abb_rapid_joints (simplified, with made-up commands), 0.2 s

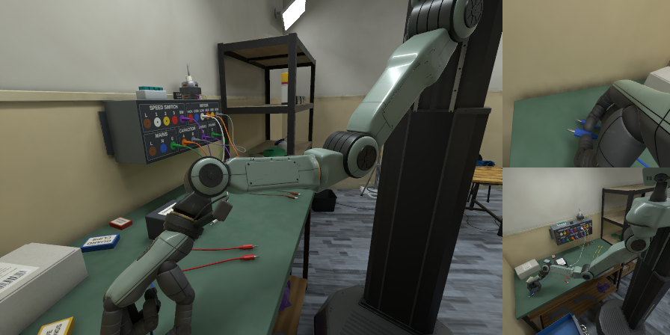R joints 22 37 59 26 -59 0, 805 -161 846, 15 42 -90, 94 -33 0, 0, tips 22 42 128, 25 67 130, 8 53 78, -13 51 69. Torso joints 636. Base. Camera 868 90 1173, -69 -67 -28, -69 73 -3
MoveAbsJ [22.1,36.5,59.2,26.4,-59.4,-0.2], v10, fine, tool0;
g_MoveTo 0.0;
Set_thumb [22.5,41.7,128.3];
Set_index [24.9,66.8,130.5];
Set_middle [8.4,53.3,78.0];
Set_ring [-13.4,50.6,69.2];
Set_torso [636.2];
Set_base [0.0,0.0,0.0];

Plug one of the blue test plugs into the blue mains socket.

MoveAbsJ [23.3,34.0,69.7,20.2,-65.1,10.7], v300, fine, tool0;
Set_thumb [23.4,47.1,125.9];
Set_index [25.7,61.5,128.0];
Set_middle [8.4,53.2,76.7];
Set_ring [-13.4,51.0,68.2];
